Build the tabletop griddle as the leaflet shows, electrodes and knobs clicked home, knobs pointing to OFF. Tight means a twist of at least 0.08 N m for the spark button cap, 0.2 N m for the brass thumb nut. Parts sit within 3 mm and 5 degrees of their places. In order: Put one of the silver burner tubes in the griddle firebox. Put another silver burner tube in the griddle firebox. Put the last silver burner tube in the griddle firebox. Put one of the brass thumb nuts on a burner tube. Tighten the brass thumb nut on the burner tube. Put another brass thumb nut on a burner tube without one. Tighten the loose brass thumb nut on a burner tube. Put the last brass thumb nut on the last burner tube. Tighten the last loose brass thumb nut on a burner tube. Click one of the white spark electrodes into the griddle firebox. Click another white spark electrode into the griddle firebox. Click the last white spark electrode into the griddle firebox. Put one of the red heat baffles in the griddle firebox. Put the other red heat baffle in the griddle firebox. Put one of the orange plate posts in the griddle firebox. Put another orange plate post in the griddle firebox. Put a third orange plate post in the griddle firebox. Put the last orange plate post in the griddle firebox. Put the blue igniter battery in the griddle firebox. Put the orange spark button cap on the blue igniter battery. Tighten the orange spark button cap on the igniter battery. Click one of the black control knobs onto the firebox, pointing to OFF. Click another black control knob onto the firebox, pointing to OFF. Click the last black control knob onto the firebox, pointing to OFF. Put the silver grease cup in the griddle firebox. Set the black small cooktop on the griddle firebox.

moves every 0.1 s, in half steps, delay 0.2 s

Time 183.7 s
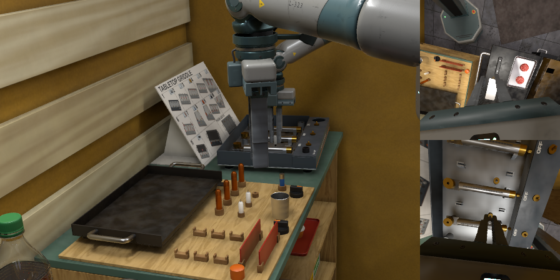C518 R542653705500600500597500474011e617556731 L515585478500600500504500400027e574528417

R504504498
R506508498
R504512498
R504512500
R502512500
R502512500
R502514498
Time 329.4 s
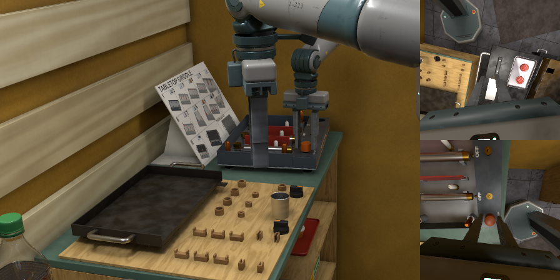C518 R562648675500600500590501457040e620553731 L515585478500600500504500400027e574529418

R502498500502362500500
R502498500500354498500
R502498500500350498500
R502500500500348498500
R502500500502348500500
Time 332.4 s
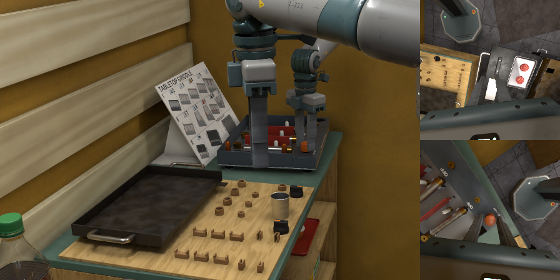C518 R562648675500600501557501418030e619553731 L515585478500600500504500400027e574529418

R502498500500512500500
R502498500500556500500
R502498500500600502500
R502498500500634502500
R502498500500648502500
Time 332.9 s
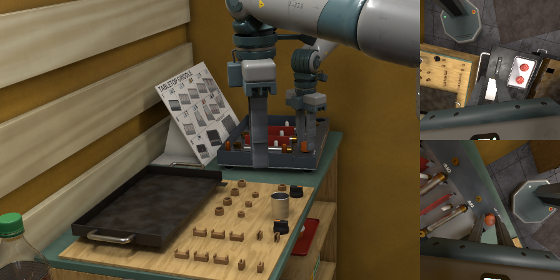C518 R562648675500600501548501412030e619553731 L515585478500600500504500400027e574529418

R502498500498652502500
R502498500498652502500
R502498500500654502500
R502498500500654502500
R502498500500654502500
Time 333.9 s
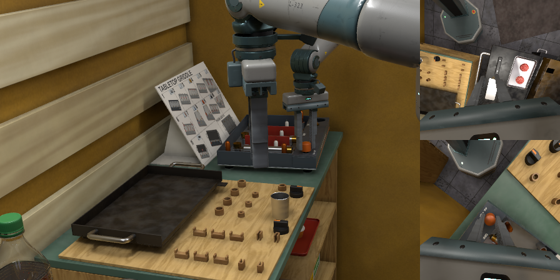C518 R562649675500600501400500499030e618553731 L515585478500600500504500400027e574529418

R502498500500656504500
R502498500500656504500
R502498500500654502500
R502498500500654502500
R502498500500654502500
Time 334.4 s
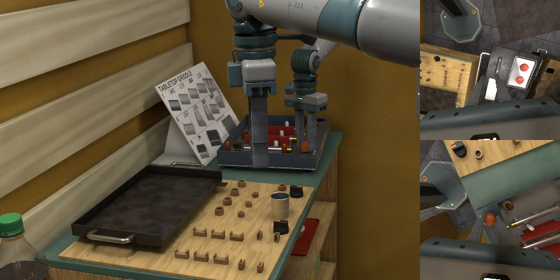C518 R562649675500600500451500587030e619553731 L515585478500600500504500400027e574529418

R502498500500654502500
R502498500502654502500
R502498500502654502500
R502498500500654502500
R502498500500654502500
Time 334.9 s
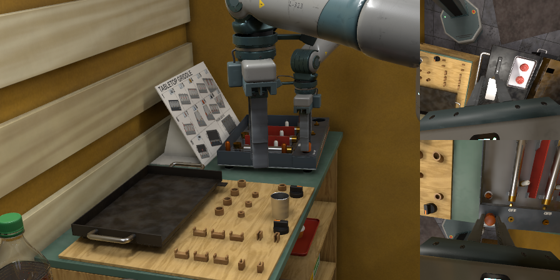C518 R562649675500600500552500586030e619553731 L515585478500600500504500400027e574529418

R502498500500654502500
R502498500500654502500
R502498500500650502500
R502498500500614502500
R502498500500572502500
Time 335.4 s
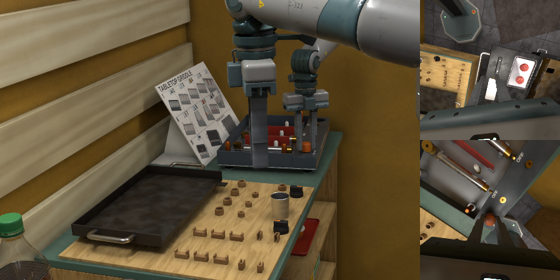C518 R562649675500600500600500497030e619553731 L515585478500600500504500400027e574529418

R502498500500534502500
hold
hold
hold
hold
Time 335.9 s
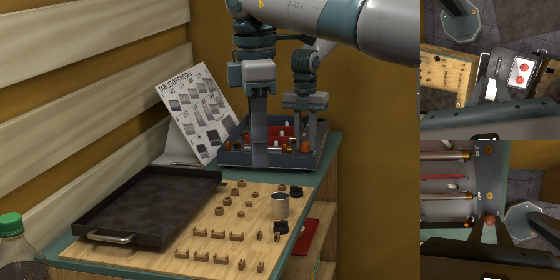C518 R562649675500600500590500456030e619553731 L515585478500600500504500400027e574529418

R502498500502500502510
hold
hold
hold
R502498500500480500500
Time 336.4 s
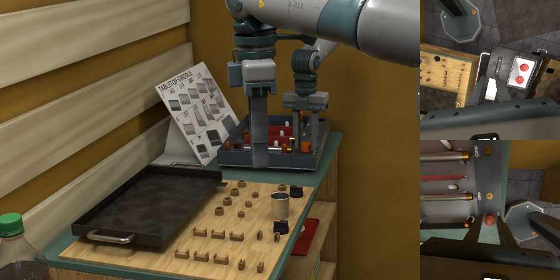C518 R562649675500600501590501456040e619553731 L515585478500600500504500400027e574529418

R502498500500436500500
R502498500500392500500
R502498500500364498500
R502498500500354498500
R502498500502350498500
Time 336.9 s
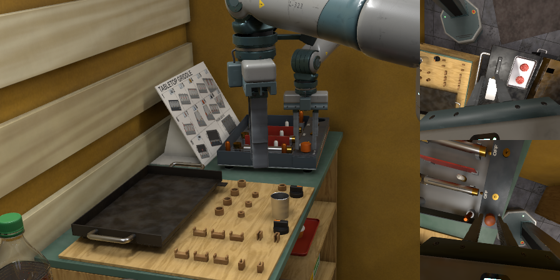C518 R562649675499600501600501501040e619553731 L515585478500600500504500400027e574529418

R502500500502348500500
R502498498502348500500
R502498498500348500500
R502498498500348498500
R502498500500348498500
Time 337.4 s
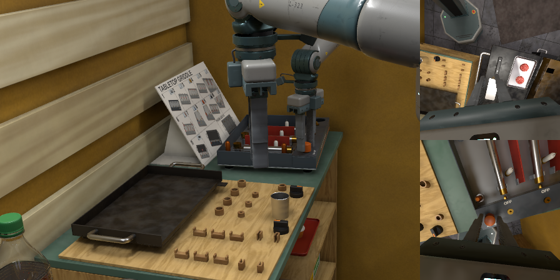C518 R562649675499600501550499587040e619553731 L515585478500600500504500400027e574529418

R502498500502348498500
R502498500502348500500
R502498500500348500500
R502498500500350498500
R502498500500350498500
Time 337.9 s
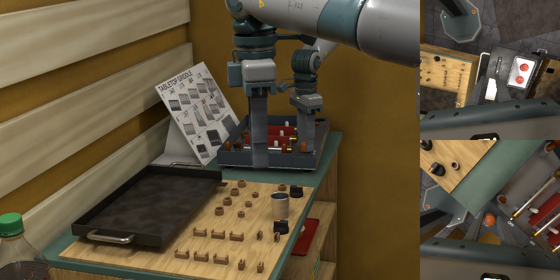C518 R562649675499600501450499587040e619553731 L515585478500600500504500400027e574529418

R502498498502348498500
R502500498502348498500
R502500498502348500500
R502498500500348498500e502510500 Le498500500
R502498500500348498500
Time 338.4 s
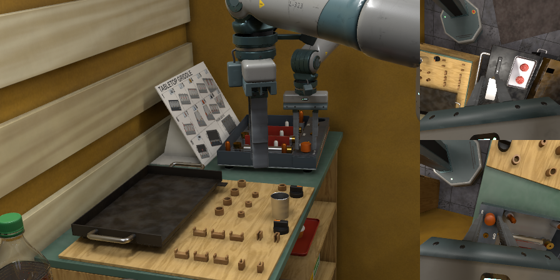C518 R562649675500600501400500501040e618553731 L515585478500600500504500400027e574529418

R502498500500344498500
R502498500502338498500
R502498500502356500500
R502498500502392500500
R502498500500430500460
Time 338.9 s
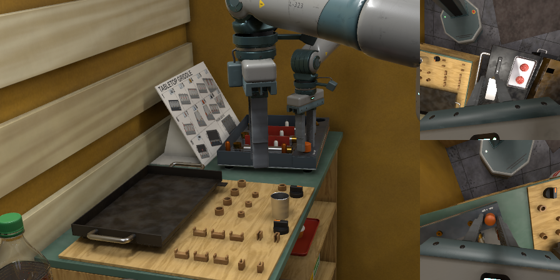C518 R562649675500600501448500415040e619554731 L515585478500600500504500400027e574529418

hold
hold
R502498500500496500500
R502498500500516500500
R502498500500560500500
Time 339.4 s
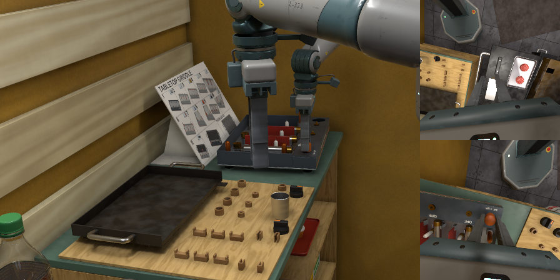C518 R562649675499600501476501403030e619553731 L515585478500600500504500400027e574529418

R502498500500604500500
R502498500500636502500
R502498500498648502500
R502498500498652502500
R502498500498654502500
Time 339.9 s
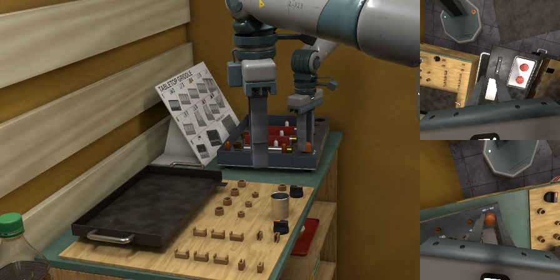C518 R562649675500600501422501437030e619554731 L515585478500600500504500400027e574529418

R502498500498654502500
R502498500500654504500
R502498500500654504500
R502498500500654504500
R502498500500654504500
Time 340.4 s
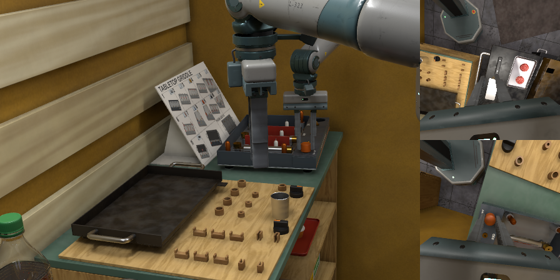C518 R562649675500600501407500537030e619554731 L515585478500600500504500400027e574529418

R500498500500654504500
R500498500500654504500
R500498500500652502500
R500498500500634502500
R500498500502604502500
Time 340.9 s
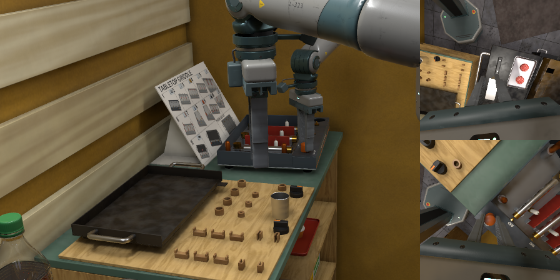C518 R562649675500600500487500599030e619553731 L515585478500600500504500400027e574529418

R500498500502576502500
R500498500502560502500
R500498500500546502500
R502498500500492500500
hold
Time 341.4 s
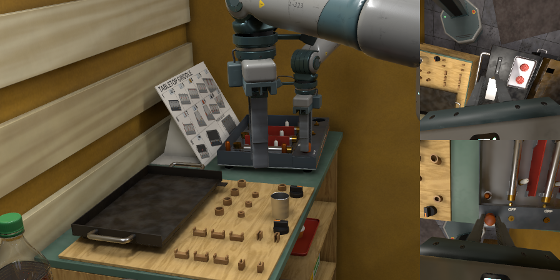C518 R562649675500600500540500592030e619553731 L515585478500600500504500400027e574529418

hold
hold
hold
R502498500500512500500
R502498500500526500500
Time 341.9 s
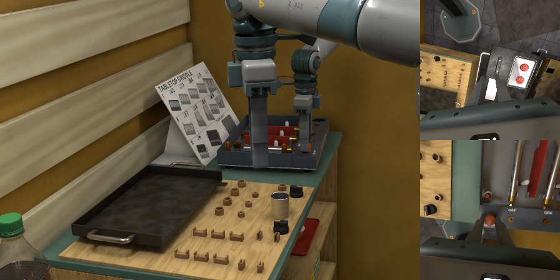C518 R562649675500600500534500594030e619553731 L515585478500600500504500400027e574529418

R502498500500526500500
hold
hold
hold
hold
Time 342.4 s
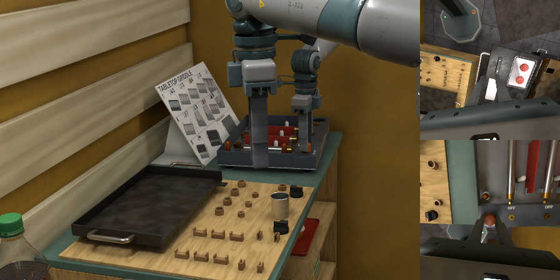C518 R562649675500600500544500590030e619553731 L515585478500600500504500400027e574529418

R502498500500504500516
hold
hold
hold
R502496498
R502486498
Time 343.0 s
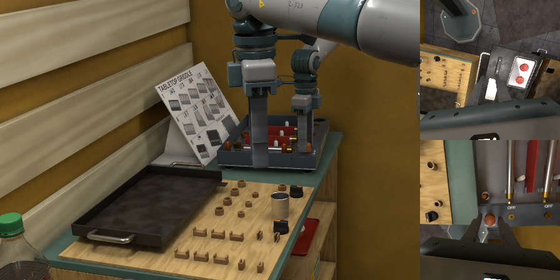C518 R562649675500600500545500589046e619553731 L515585478500600500504500400027e574529418

R502472496
R497448486
R487430469
R470432428
R451446390500498500500
R438466359500494498500
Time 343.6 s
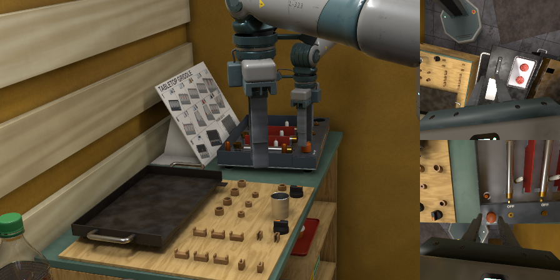C518 R561641672500600500545500589046e617554731 L515585478500600500504500400027e574529418

R431480345502490498480e301658424
R429490339502488500500e295642400
R432494335502486500500e298606384
R440496332500486500500e307554377
R448496330500486500500e315508373
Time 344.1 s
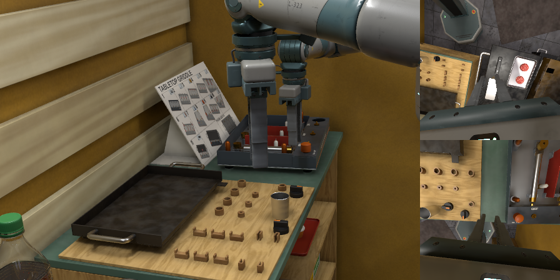C518 R548636645500600500541500591026e581582717 L514585478500600499504499400027e574529418

R458496329500486502500e326484362
R468498326500486502500e342480354
R478498325500486502500e355470347
R484500327498486500500e375474342
R486508329498488500500e395490338
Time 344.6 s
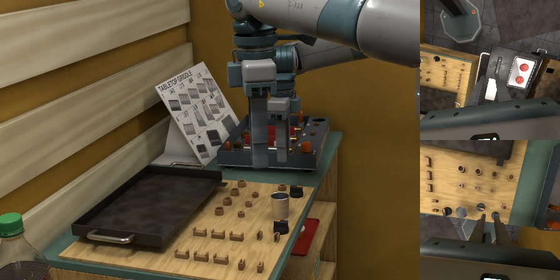C518 R538636611500600501532499595026e547582689 L515585477500600499504499400027e574529418

R487520337498488500500
R488540356
R490556382
R494566420
R498568454
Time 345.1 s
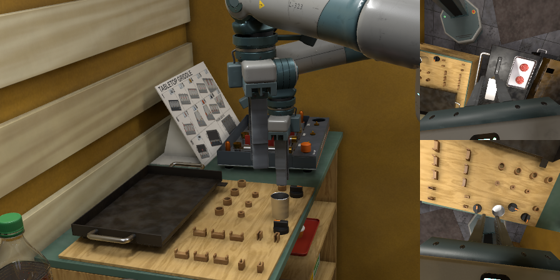C518 R534640578501600501524499597026e530583659 L515585477500600500504500400027e574529417

R500556480
R502542494
hold
hold
hold
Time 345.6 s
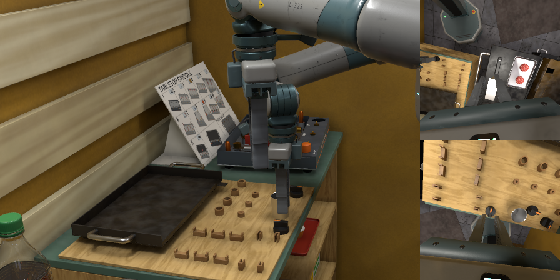C518 R533651570501600500524499597026e531590654 L515585477500600500504500400027e574529418

hold
R502500502
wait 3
R502500504
R502500506
hold
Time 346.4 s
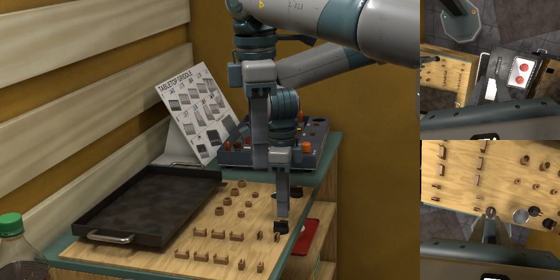C518 R533652570500600500524500597026e531591654 L515585477500600500504500400027e574529417

R502498504
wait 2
R498506502500504500500
R494516502500510500500
R492532505500512500500
R492542505
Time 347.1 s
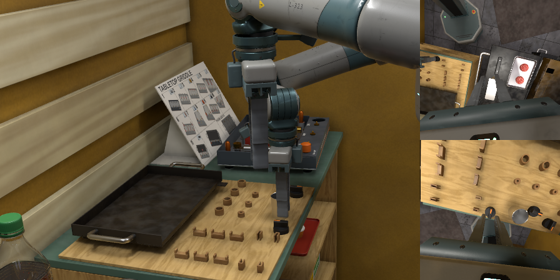C518 R533653570500600500525500597026e531592654 L515585477500600500504500400027e574529417

R496540504
R498530502
R500516502
hold
hold
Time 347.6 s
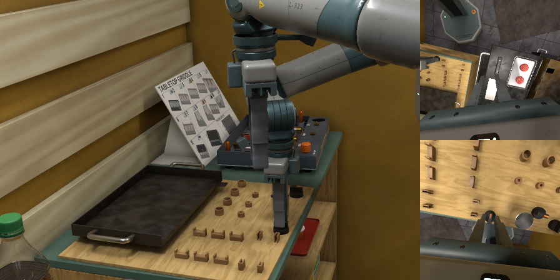C518 R532660571501600500530499596026e533595655 L515585477500600500504500400027e574529417

R502500502
hold
hold
R502498502500502500474
hold
hold
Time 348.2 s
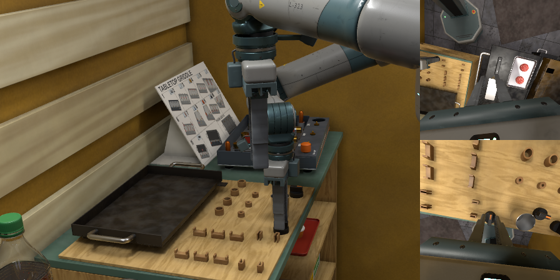C518 R532660571500600500530500596022e533596655 L515585477500600500504500400027e574529417

hold
R502492502
R502480502
R502456502
R502428502
R503398514e479436508
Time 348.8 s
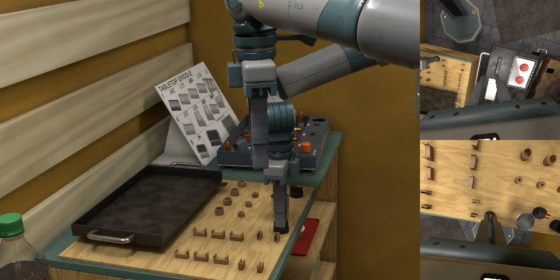C518 R532659570500600500530500595011e533595655 L515585477500600500504500400027e574529417

R505376534e480418528
R509376567e489390563
R517396607e512398603
R523428639e541422635
R525458659e569452655
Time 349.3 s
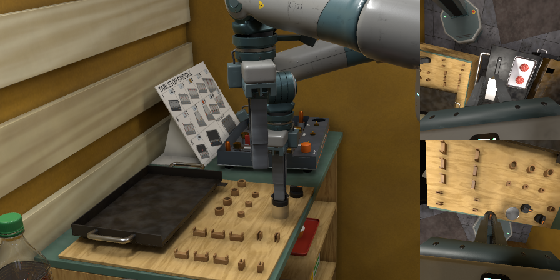C518 R532639576500600500530500595011e530578663 L515585477500600500504500400027e574529417

R528478668
R528492670
R532498670502498500500
R538500669
R544498667
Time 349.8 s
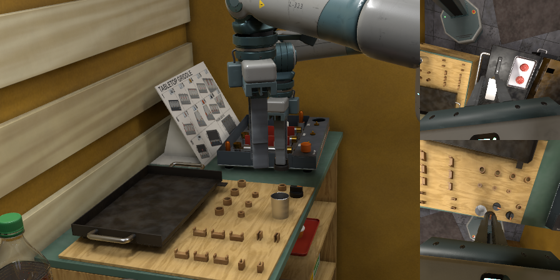C518 R537631607500600500530500595011e548571695 L515585477500600500504500400027e574529417

R550498667e667462633
R557498662e676464616
R561498660
R567498657
R567498657500498500500
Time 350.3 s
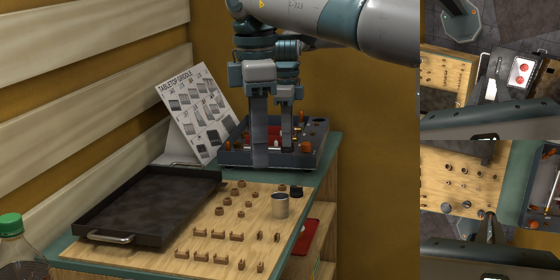C518 R545631637500600500529500596011e574566717 L515585478500600500504500400027e574529417

R567500657
R567504655
R564510647502500500500
R557520632
R547532609
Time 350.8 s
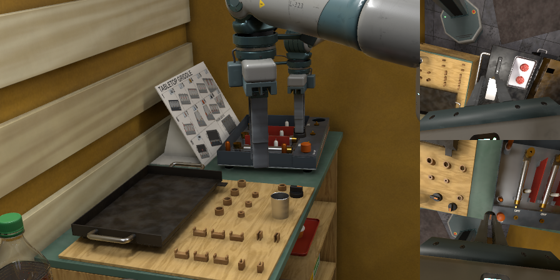C518 R559632671500600499529501596011e622553731 L515585478500600500504500400027e574529418

R535542579
R524546550
R514538525
R507526509
R504512502
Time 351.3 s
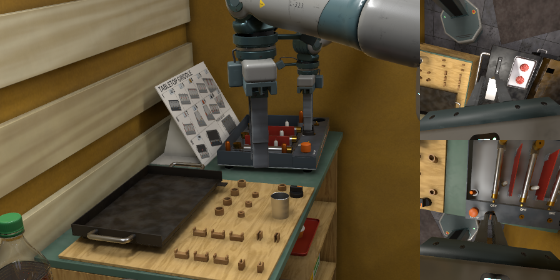C518 R567639690500600500529500596011e637547731 L515585478500600500504500400027e574529418

hold
hold
hold
hold
hold
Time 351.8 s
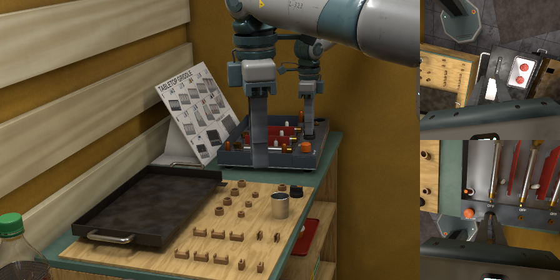C518 R567642690500600500529500596011e637547731 L515585478500600500504500400027e574529418

R502498498
R502498496
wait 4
R500502500500498500500
R498506500500496500500
R498510500
R498512500
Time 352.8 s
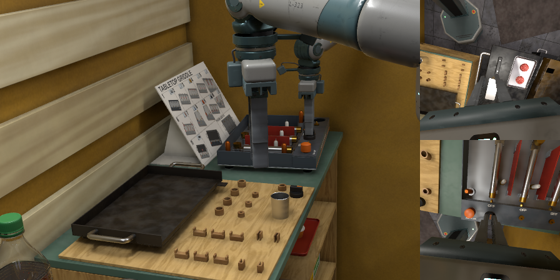C518 R567642690500600500528500596011e636547731 L515585478500600500504500400027e574529418

R500512500
R500512500
R502514500
R502514498
R502514498
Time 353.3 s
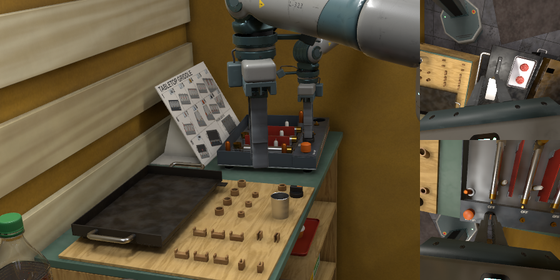C518 R566645690500600500527500596011e634547731 L515585478500600500504500400027e574529418

R502512498
R502514498
R502520498
R502524498
R500498500500500500500
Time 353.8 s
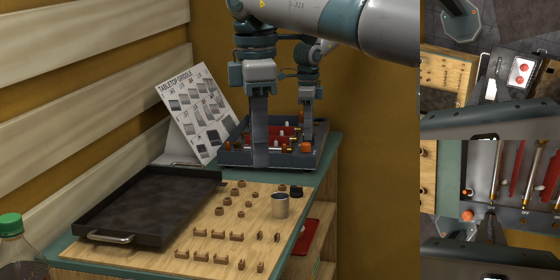C518 R566646690500600501527499596011e634548731 L515585477500600500504500400027e574529418

hold
hold
hold
hold
hold
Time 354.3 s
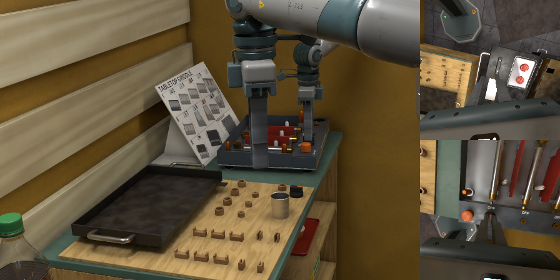C518 R566647690500600501527499596011e634548731 L515585478500600499504499400027e574529418

R502494498498500500500
R502492498
R502490498
hold
R502490498500500500500
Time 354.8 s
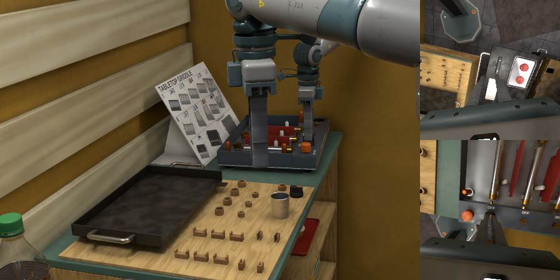C518 R566647690500600500527500596011e634548731 L515585478500600499504499400027e574529418

hold
hold
hold
R502496498
hold
hold
hold
R502498498
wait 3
R502498498500500500515
hold
hold
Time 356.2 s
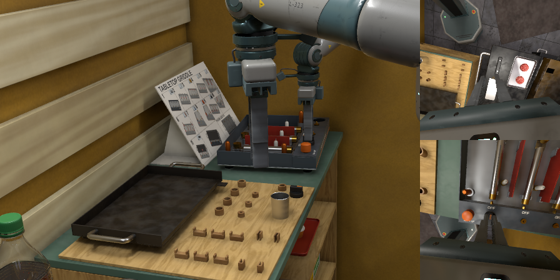C518 R566647690500600500527500596012e634547731 L515585478500600500504500400027e574529418

hold
R502494500
R502480500
R502464494
R494446476500498500500
R482440449500494500500
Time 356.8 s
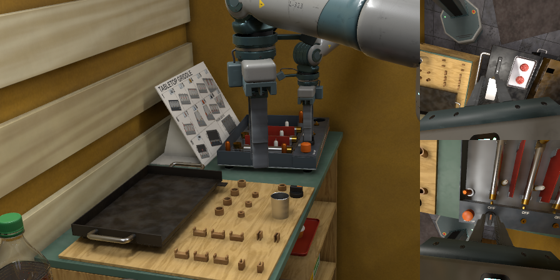C518 R566645690500600500527500596026e635547731 L515585478500600500504500400027e574529418

R464450407500478500500
R449466370500460500500
R437482347500434500500
R434492335500414500500
R434496331500398500500e289582451
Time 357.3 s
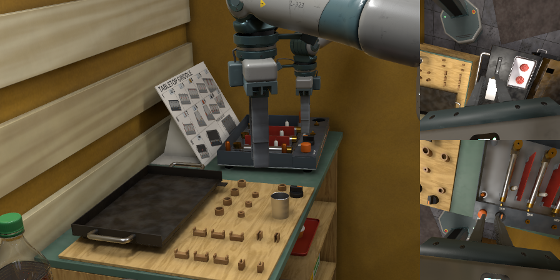C518 R560636675500600500514500599026e618554731 L515585478500600499504499400027e574529418

R438496328500392500500e286576429
R440496328500390500500
R442500328500390500500
R442508330500396500500
R447520336498406500500
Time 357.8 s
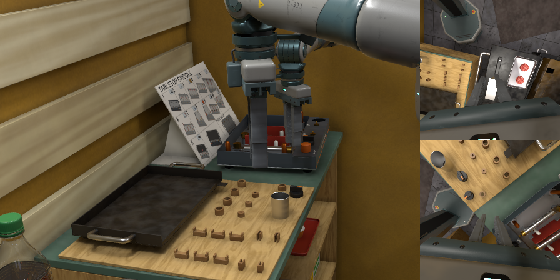C518 R548636645500600500454500589026e585567722 L515585478500600499504499400027e574529418

R454538355498428500500
R464556382498450500500e405548395
R475566418498472502500
R486568451
R494556476
